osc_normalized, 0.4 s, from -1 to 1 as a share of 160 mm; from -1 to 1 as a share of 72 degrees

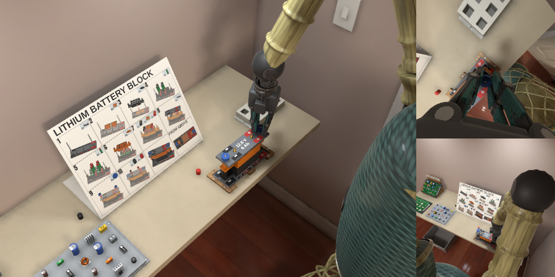R 492 -233 977, 0 0 -100, -100 -8 0, 20. Camera 238 683 1964, 28 -60 -75, -91 -42 0

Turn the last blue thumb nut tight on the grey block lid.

[0.002, 0.001, -0.001, 0.005, -0.005, -0.660, 0.80]
